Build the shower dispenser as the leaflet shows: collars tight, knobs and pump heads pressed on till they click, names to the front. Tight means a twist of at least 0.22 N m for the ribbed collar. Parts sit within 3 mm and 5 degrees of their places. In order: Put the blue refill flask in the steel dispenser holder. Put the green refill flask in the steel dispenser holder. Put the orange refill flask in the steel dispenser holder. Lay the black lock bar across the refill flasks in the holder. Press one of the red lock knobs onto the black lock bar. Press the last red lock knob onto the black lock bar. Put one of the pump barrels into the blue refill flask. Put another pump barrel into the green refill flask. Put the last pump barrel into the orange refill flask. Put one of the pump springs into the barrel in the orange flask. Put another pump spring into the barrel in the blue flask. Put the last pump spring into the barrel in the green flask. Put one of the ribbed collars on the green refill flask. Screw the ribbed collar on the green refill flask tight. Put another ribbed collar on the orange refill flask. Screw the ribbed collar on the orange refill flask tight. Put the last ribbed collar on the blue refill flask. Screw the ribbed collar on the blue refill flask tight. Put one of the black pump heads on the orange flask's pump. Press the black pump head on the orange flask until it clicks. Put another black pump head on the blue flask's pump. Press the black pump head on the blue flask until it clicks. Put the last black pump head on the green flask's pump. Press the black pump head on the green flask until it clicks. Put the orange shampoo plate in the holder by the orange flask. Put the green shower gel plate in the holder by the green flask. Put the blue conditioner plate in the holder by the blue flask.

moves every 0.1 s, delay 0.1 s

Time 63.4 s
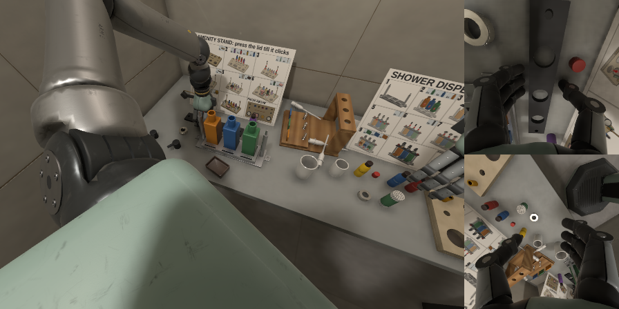C554 R612585300500600500416500446066t500457645i523541647m500541647r477541647e607493225 L474644399500600500537500593056t500538645i523464647m500464646r477464646e434523356 E545555

hold
Li500501500
Lt500498500i500502500m500502500r500502500
Lt500495500i500505500m500505500r500505500
Lt500492500i500509500m500509500r500508500
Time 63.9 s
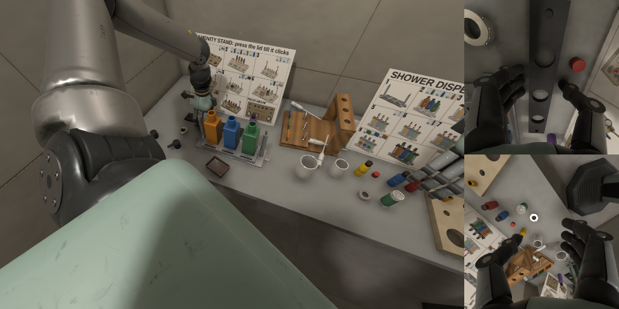C554 R612585300500600500416500446066t500457645i523541647m500541647r477541647e607493226 L474644399500600499537501593055t500537645i523464646m500465646r477465646e434523356 E545555

Lt500489500i500512500m500512500r500511500
Lt500488500i500512500m500512500r500512500
Lt500492500i500507500m500507500r500508500
Lt500492498i500502499m500503499r500502499
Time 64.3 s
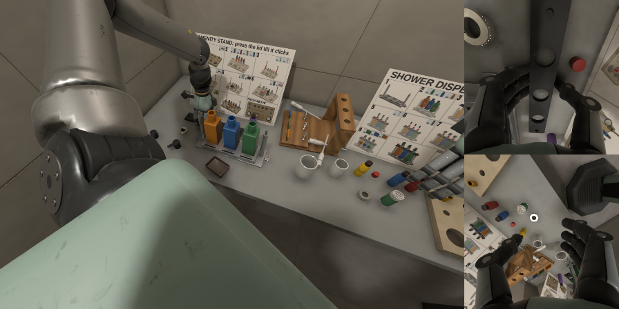C554 R612585300500600500416500446066t500457645i523541647m500541647r477541647e607493226 L474644399500600500537500593040t500531646i523473647m500473647r477472647e434523356 E545555

Lt500483494i500506498m500507498r500506498
Lt500476491i500510497m500511497r500510497
Li500511497m500512497r500511497
Lt500477492i500514497m500515497r500514497
Lm500515496
hold
L499500499
L499491499
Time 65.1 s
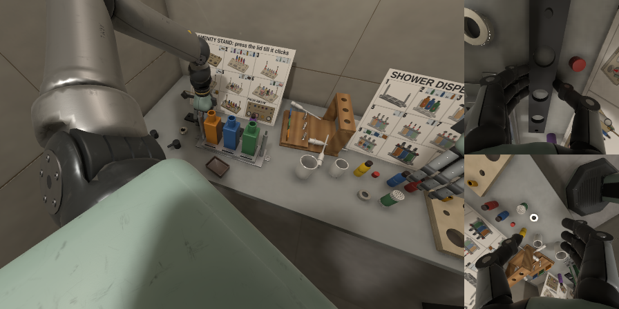C554 R612585300500600500416500446066t500457645i523541647m500541647r477541647e607493226 L474644399500600500537500593038t500528645i523473647m500472646r477472646e434523356 E545555

L499479499
L500464498
L500454497
L500450497
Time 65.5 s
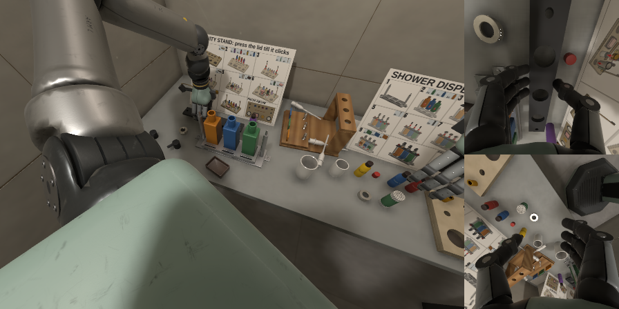C555 R612585300500600500416500446066t500457645i523541647m500541647r477541647e607493225 L474631399500600501537499593017t500516641i523481645m500481644r477480645e430517351 E545555

L500450497t500485495i500509498m500509499r500509498
L502457494t500494499
L502477495500500500500t500514507i500495503m500494504r500495503
hold
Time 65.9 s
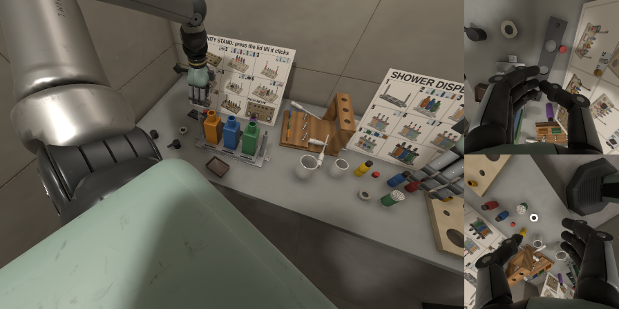C554 R612585300500600500416500446066t500457645i523541647m500541647r477541647e607493226 L474614398500600501537499593001t500507639i523488644m500488644r477487644e427509347 E545555

Lt500514506
L500497499i500497501
L500487498t500507501i500495500m500495500r500495500
L500477498t500509501i500492500m500492500r500492500
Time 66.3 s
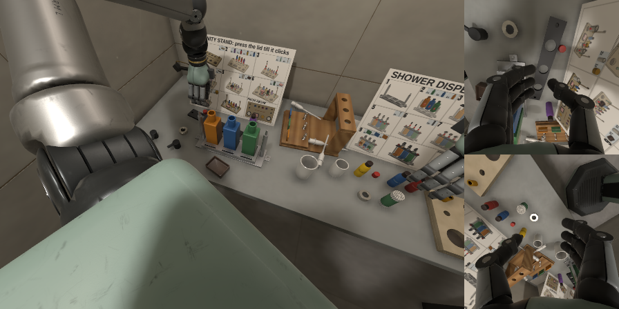C555 R612585300500600500416500446066t500457645i523541647m500541647r477541647e607493225 L474612397500600501537499593022t500520645i523481647m500481647r477480646e427508346 E545555

L500466498t500511500i500489500m500490500r500490500
L500458498t500512500i500488500m500489500r500489500
L500456498t500512500i500489500m500489500r500489500
L500458499
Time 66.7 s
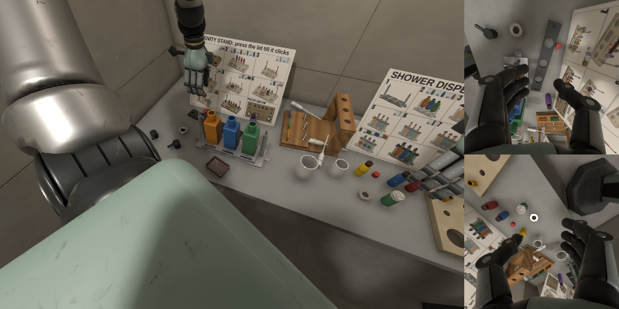C554 R612585300500600500416500446066t500457645i523541647m500541647r477541647e607493225 L474596397500600501537499593047t500533645i523468647m500468647r477468647e427500341 E545555

L500469499499500500500
L500479498
L500488498
L500493499
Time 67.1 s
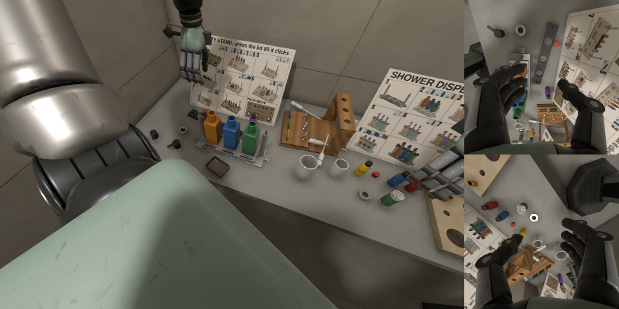C554 R612585300500600500416500446066t500457645i523541647m500541647r477541647e607493225 L474586397500600500537500593056t500538645i523464647m500464647r477464646e429496338 E545555

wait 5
L499499498
hold
L499499498
hold
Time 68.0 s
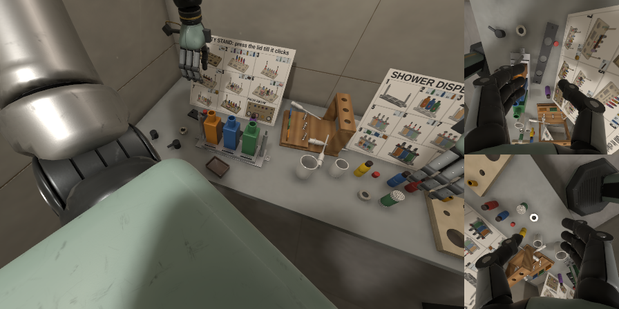C554 R612585300500600500416500446066t500457645i523541647m500541647r477541647e607493225 L474585397500600500537500593056t500538645i523464647m500464647r477464646e429495338 E545555

hold
L502509499500502500500t500498500i500502500m500502500r500502500
L504521499500503500500t500497500i500501500r500501500
L505531500500505501500t500493499i500503500m500503500r500503500
L506538500499506501500t500499500i500501500m500501500r500501500
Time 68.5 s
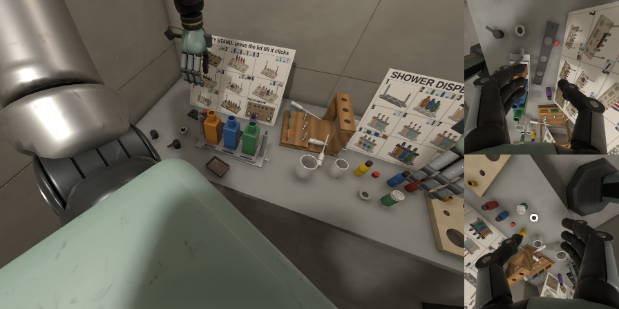C554 R612585300500600500416500446066t500457645i523541647m500541647r477541647e607493226 L475592398500600500540500592053t500536645i523465647m500465647r477465646e430499341 E545555

L508544500499507500500r500501500
L508545500500507500500
L507545500500507500500
L505544500500506500500
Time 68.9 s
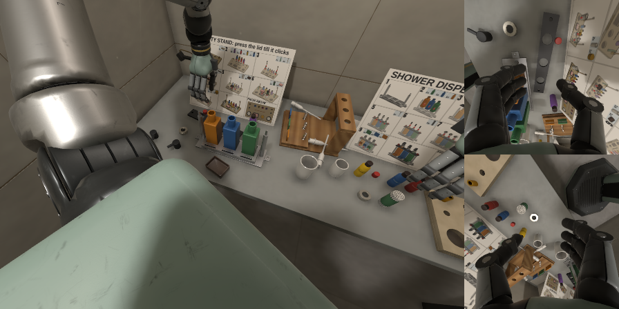C554 R612585300500600500416500446066t500457645i523541647m500541647r477541647e607493225 L478611398499600498549502587051t500535645i523466647m500466647r477466646e435506348 E545555

L503542500
L501537499
L500528498
L500518498
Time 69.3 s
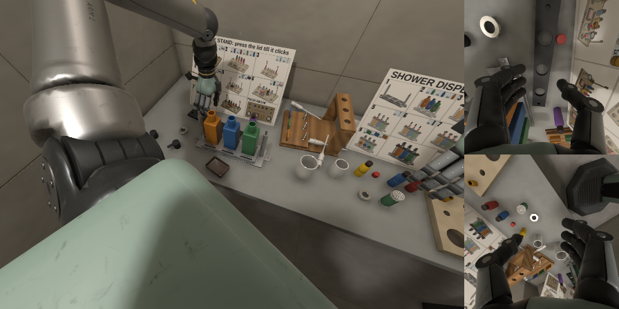C554 R612585300500600500416500446066t500457645i523541647m500541647r477541647e607493225 L479630398498600497553503585051t500535645i523466647m500466647r477466646e438514354 E545555

L500508499
L500503499
L500500499
hold
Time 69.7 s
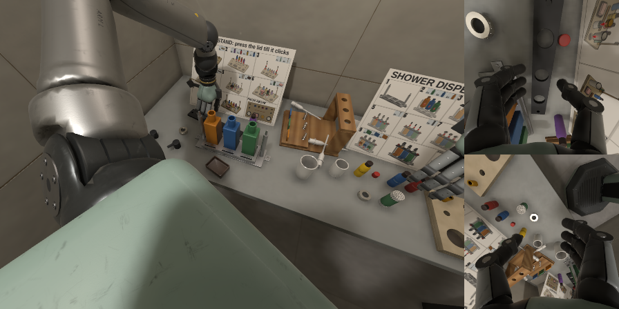C554 R612585300500600500416500446066t500457645i523541647m500541647r477541647e607493225 L480633398499600498553502585051t500535645i523466647m500466647r477466646e439516354 E545555

hold
L500511498
L501523498
L501526499500501500500
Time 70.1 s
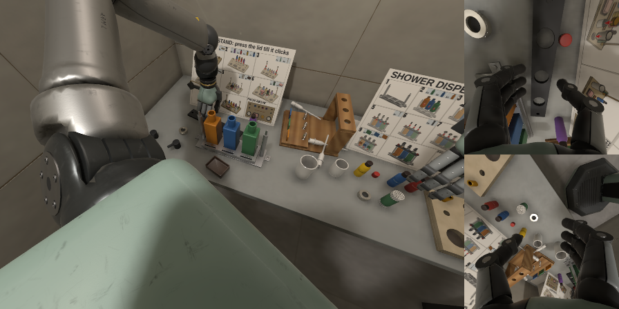C554 R612585300500600500416500446066t500457645i523541647m500541647r477541647e607493225 L480639398499600498552503585051t500535645i523466647m500466647r477466646e440518356 E545555

L501522499
L500513498
hold
hold
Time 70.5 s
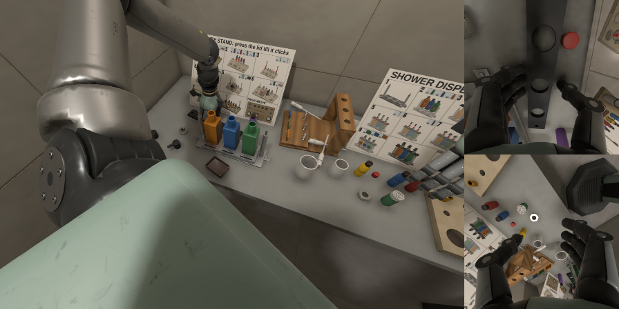C554 R612585300500600500416500446066t500457645i523541647m500541647r477541647e607493226 L480644399499600499553501585051t500535645i523466647m500467647r477466646e442521358 E545555

Lm500499500
L499503498499500501500t500499500i500502500m500501500r500502500
Lt500495500i500505500m500505500r500505500
Lt500492500i500509500m500509500r500509500
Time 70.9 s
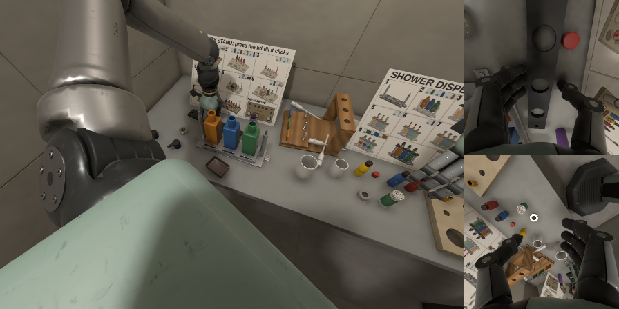C554 R612585300500600500416500446066t500457645i523541647m500541647r477541647e607493226 L480644399499600499553502585050t500535644i523468647m500468646r477467646e442521358 E545555

Lt500489500i500511500m500512500r500511500
Lt500488500i500511500m500511500r500512500
Lt500498500i500501500m500501500r500501500
Lt500491498i500503499m500503499r500503499
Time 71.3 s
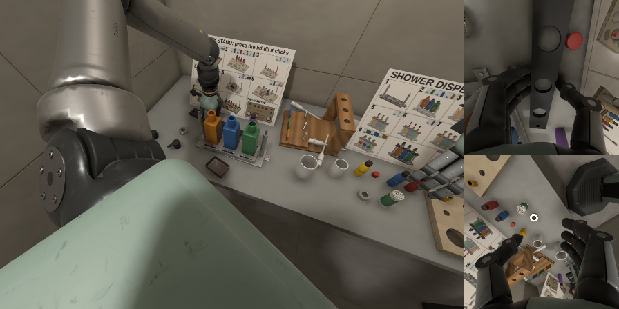C554 R612585300500600500416500446066t500457645i523541647m500541647r477541647e607493226 L480644399499600499553501585041t500533645i523475647m500475647r477474647e442521358 E545555

Lt500481494i500507497m500507497r500506497
Lt500474492i500511497m500511497r500511497
Li500511497m500511497
Li500512497m500512497r500512497
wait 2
L497500496
L498498496
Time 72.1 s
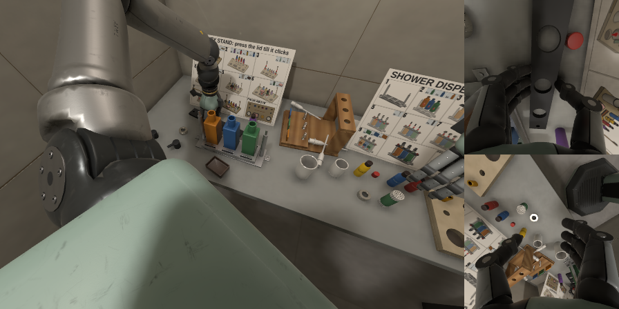C554 R612585300500600500416500446066t500457645i523541647m500541647r477541647e607493226 L480644399499600499553502585038t500531644i523476646m500475646r477475646e442521358 E545555

L498495497
L499492498
L500490499
L500489498
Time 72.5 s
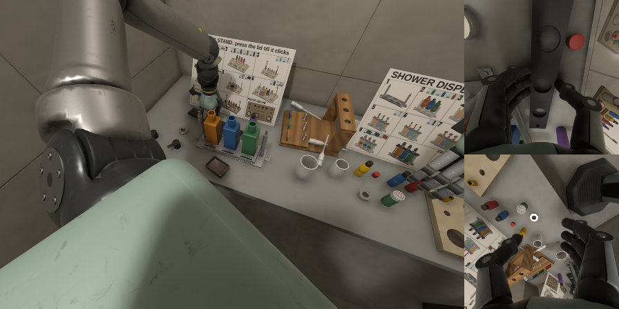C554 R612585300500600500416500446066t500457645i523541647m500541647r477541647e607493225 L480642398499600498553503585038t500531644i523475646m500475646r477475646e441520357 E545555

L500490498
L500491499
L500494499
L500496499
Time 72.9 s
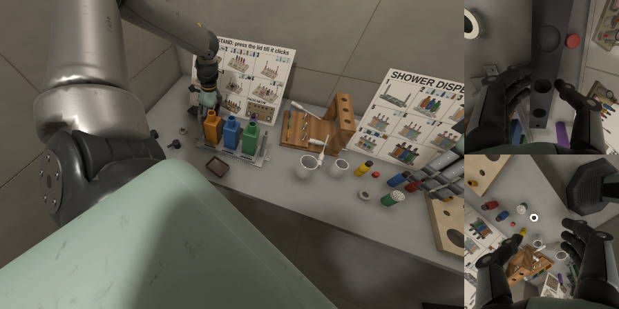C554 R612585300500600500416500446066t500457645i523541647m500541647r477541647e607493225 L480639398498600498553503585038t500531644i523475646m500475646r477475646e440518356 E545555

hold
hold
hold
L500486498
L500472498
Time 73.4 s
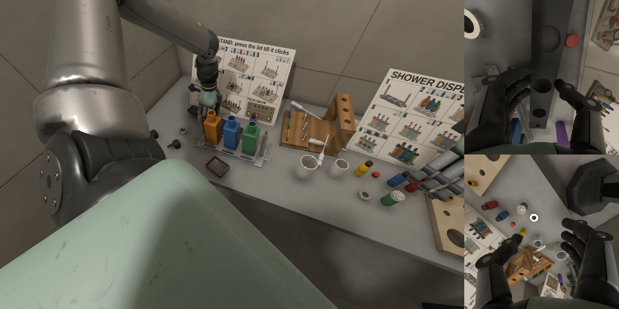C555 R612585300500600500416500446066t500457645i523541647m500541647r477541647e607493225 L480637398498600498553503585038t500531644i523475646m500475646r477475646e440517355 E545555

L500460498
L500451498
L501446498e494479487
L501447495500499500500e495479486
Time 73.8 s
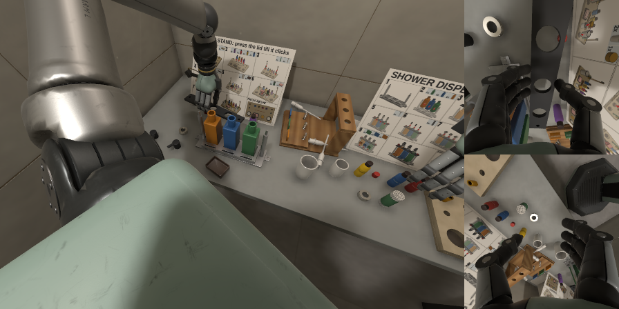C554 R612585300500600500416500446066t500457645i523541647m500541647r477541647e607493225 L480617398498600498553502585038t500530644i523475646m500475646r477475646e436508350 E545555

L506449488500498500500e497477485
L511453479500497500500
L517465467500495500500
L522477458500493500500
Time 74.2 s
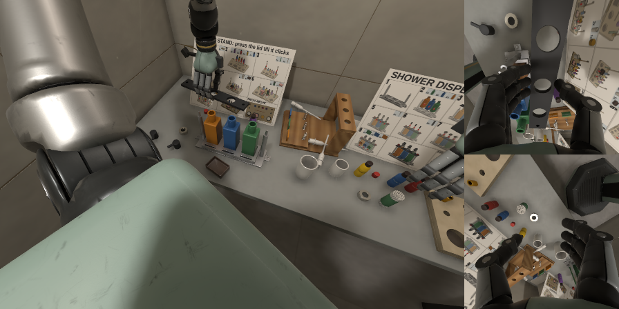C554 R612585300500600500416500446066t500457645i523541647m500541647r477541647e607493225 L485598390499600499549501587038t500530644i523475646m500475646r477475646e432499342 E545555

L525489453501492500500
L525496453501492499500
L525500454500493499500
L522503460500494499500
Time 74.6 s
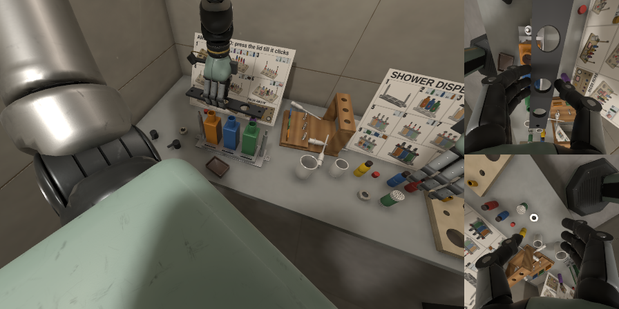C554 R612585300500600500416500446066t500457645i523541647m500541647r477541647e607493226 L495596370500600501539499592038t500530644i523475646m500475646r477475646e431497340 E545555

L513509475500496500500
L505514490
L501512498
L499506499
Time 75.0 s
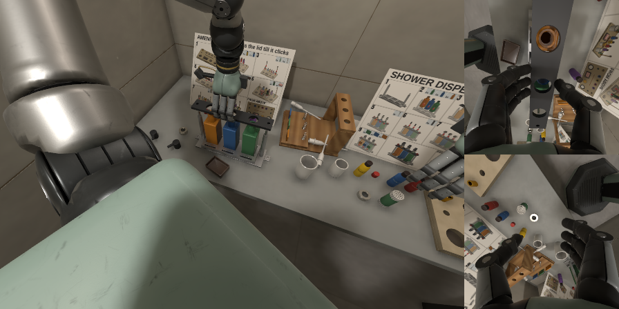C554 R612585300500600500416500446066t500457645i523541647m500541647r477541647e607493226 L499601364499600501535500594038t500530644i523475646m500475646r477475646e433498342 E545555

L500501499500500499500
hold
L500498498
hold
